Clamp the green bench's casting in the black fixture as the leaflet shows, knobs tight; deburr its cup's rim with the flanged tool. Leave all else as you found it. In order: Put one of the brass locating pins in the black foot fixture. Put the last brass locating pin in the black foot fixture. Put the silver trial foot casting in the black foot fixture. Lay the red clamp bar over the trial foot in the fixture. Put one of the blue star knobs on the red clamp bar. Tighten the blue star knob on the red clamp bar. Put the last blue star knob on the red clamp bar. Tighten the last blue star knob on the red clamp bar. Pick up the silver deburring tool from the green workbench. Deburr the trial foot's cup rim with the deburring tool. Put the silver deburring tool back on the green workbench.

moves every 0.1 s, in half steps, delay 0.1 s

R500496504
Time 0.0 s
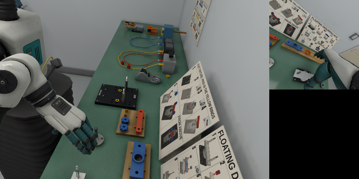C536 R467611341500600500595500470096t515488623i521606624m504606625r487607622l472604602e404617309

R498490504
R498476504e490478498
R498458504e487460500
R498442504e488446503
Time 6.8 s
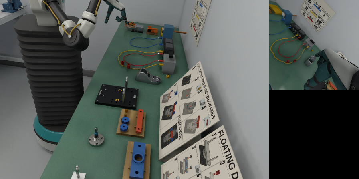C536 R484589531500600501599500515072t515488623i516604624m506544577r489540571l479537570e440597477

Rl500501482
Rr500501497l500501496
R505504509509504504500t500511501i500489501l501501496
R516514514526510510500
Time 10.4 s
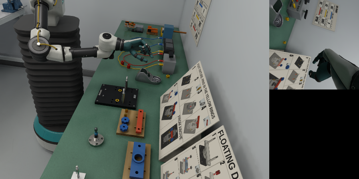C536 R527614469568542440573468561015t515525624i515568626m506543575r490540566l478539559e400608466

R489560448600550513500
R487558443593554513500
R485556438592560512500
R481554432586566509500
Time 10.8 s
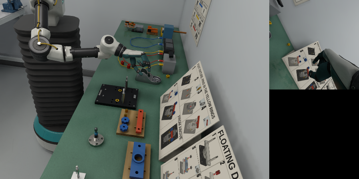C536 R524628458545581461588453504015t515525624i515568626m506543575r490540566l478539559e402607465

R478548424583570508500
R475542416579576506500
R469538410576578502500
R458540410570582497500
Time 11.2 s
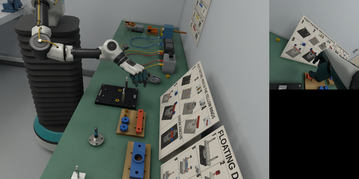C536 R518639442530595496571475435015t515525624i515568626m506543575r490540566l478539559e404602462

R444546412559580492500
R429558434544566485500
R423564457530548483500
R433556487518528484500
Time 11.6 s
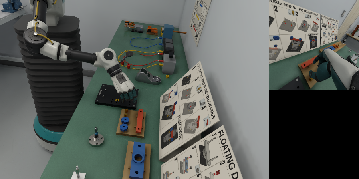C536 R507649431538592508540492409015t515525624i515568626m506543575r490540566l478539559e399592456

R454538503511514490500
R479518508507504494500
R493504506
hold
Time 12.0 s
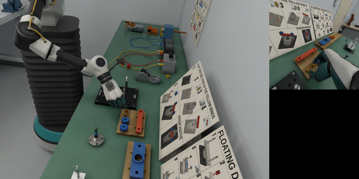C536 R502655431543590511534495406015t515525624i515568626m506543575r490540566l478539559e395588454

hold
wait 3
R496492503
hold
hold
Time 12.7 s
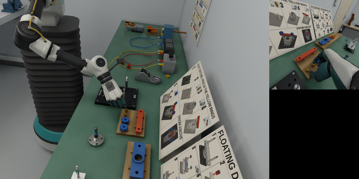C536 R502654431543590511534495406015t515525624i515568626m506543575r490540566l478539559e395585453

R499496502
hold
hold
R501510503
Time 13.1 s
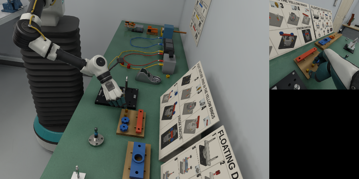C536 R502654431543590511534495406015t515525624i515568626m506543575r490540566l478539559e395586453

R506526505498502499500
R509538509
R514536509
R515532507
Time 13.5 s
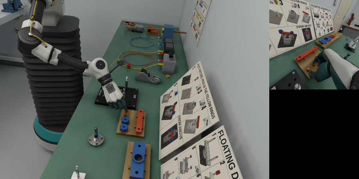C536 R503660431543590511534495406015t515525624i515568626m506543575r490540566l478539559e395601460

R515530507
R510518507
R505506504
hold
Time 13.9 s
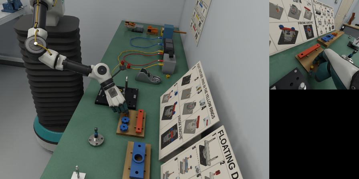C536 R505665432543590510534495406015t515525624i515568626m506543575r490540566l478539559e397608465

hold
hold
Rt500505500i500494500
hold
R499498502t500505500i500494500
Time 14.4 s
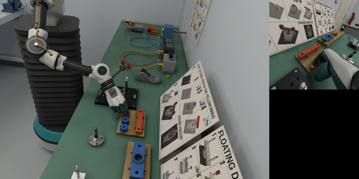C536 R505665432543590510534495406010t515529624i515564626m506543575r490540566l478539559e397608466

Rt500504500i501494500
Rt500504500i501494500
R499496502t500504500i501494500
Rt500499500i500495500
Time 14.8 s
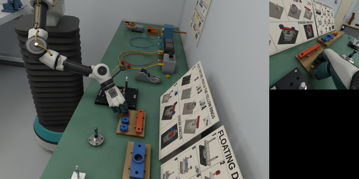C536 R505665432543590510534494406004t515532625i516558626m506543575r490540566l478539559e397608466

Rt501505499i501494498m500500499
Rt501511496i502489495m500500497r500500497l501500497
Rt502517495i503487494
Ri502488495m500500497r500500497
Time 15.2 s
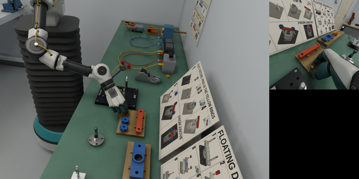C536 R505665432543590510534495406002t515533624i517556625m506543572r490540564l479539557e397608465

Ri502487495m500500497r500500497l501501498
Rm500500497l501501498
Ri502486495m500500497r500500497l500500498
Rm500500497r500501497l500500498
hold
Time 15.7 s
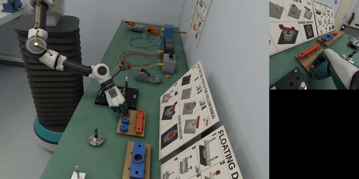C536 R505665432543590510534495406002t515533624i516557625m506544568r490540560l479540555e397608466

Rm500500497r500501497l500501498
hold
R499486502m500500497r500501498l500501498
R499466502
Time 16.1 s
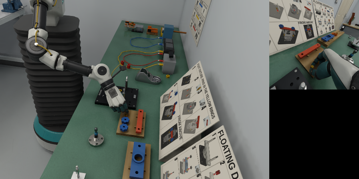C536 R505665432543590510534495406002t515533624i516557625m507544565r490541557l478541552e397608465

R507442508
R518422519499496502500m500501499r500501499l500501499
R528410539499494502500
R533404557499492502500
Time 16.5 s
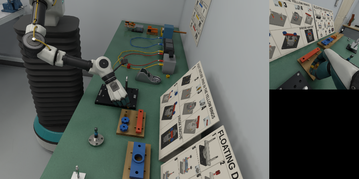C536 R509650437543590511536494407003t515533624i516557625m507545563r490543556l478542551e398599459

R526414576500490500500
R512428592500486500500
R491458604502484501500
R470490607502484501500
